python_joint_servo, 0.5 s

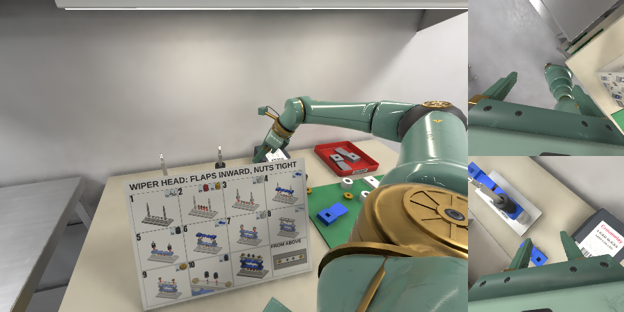R joints 92 93 -100 87 -88 59 -49, 436 -575 145, 47 18 -86, 34 -94 -1, 56. L joints 145 52 -118 98 164 -123 84, 424 303 402, 0 0 -100, 0 -100 0, 110. Torso joints 393. Base. Head -49 35. Camera 105 -66 567, 54 -61 -58, -75 -66 0
right.servo_j([1.601, 1.623, -1.744, 1.524, -1.543, 1.037, -0.860])
right.gripper.move(0.056)
left.servo_j([2.527, 0.904, -2.061, 1.712, 2.854, -2.152, 1.469])
left.gripper.move(0.110)
torso.move(0.393)
base.move(0.000, 0.000, 0.000)
head.move(-0.850, 0.619)

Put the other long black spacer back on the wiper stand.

right.servo_j([1.622, 1.869, -1.910, 1.608, -1.796, 0.789, -0.172])
left.servo_j([2.526, 0.904, -2.060, 1.712, 2.854, -2.153, 1.469])
head.move(-0.848, 0.620)
